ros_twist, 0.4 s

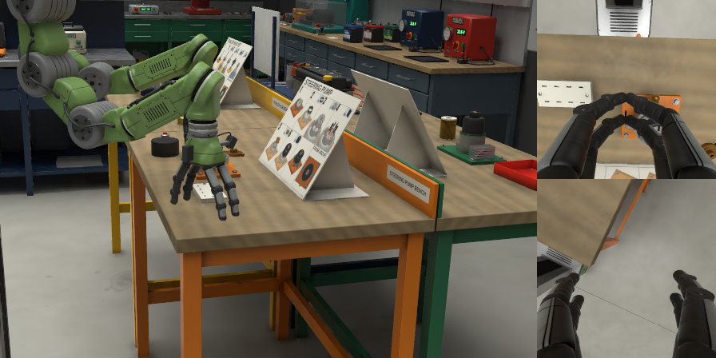R 385 -508 106, 1 0 -100, 52 -86 1, 126, tips 18 -74 147, 18 74 147, -18 74 147, -18 -74 147. L 472 35 112, -8 -1 -100, 0 100 -1, 0, tips 18 5 146, 18 -7 147, -18 -8 147, -18 6 146. Base. Camera 76 -1945 589, 29 92 -28, 96 -29 2

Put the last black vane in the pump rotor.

right_twist: {linear: {x: 0.000, y: 0.000, z: 0.000}, angular: {x: 0.00, y: 0.00, z: 0.00}}
right_gripper: {position: 0.126}
right_thumb: {thumb_x: 0.000, thumb_y: 0.000, thumb_z: 0.000}
right_index: {index_x: 0.000, index_y: 0.000, index_z: 0.000}
right_middle: {middle_x: 0.000, middle_y: 0.000, middle_z: 0.000}
right_ring: {ring_x: 0.000, ring_y: 0.000, ring_z: 0.000}
left_twist: {linear: {x: 0.040, y: 0.010, z: 0.012}, angular: {x: 0.09, y: -0.27, z: 1.07}}
left_gripper: {position: 0.000}
left_thumb: {thumb_x: 0.000, thumb_y: 0.000, thumb_z: 0.000}
left_index: {index_x: 0.000, index_y: 0.000, index_z: 0.000}
left_middle: {middle_x: 0.000, middle_y: 0.000, middle_z: 0.000}
left_ring: {ring_x: 0.000, ring_y: 0.000, ring_z: 0.000}
cmd_vel: {linear: {x: 0.000, y: 0.000}, angular: {z: 0.000}}
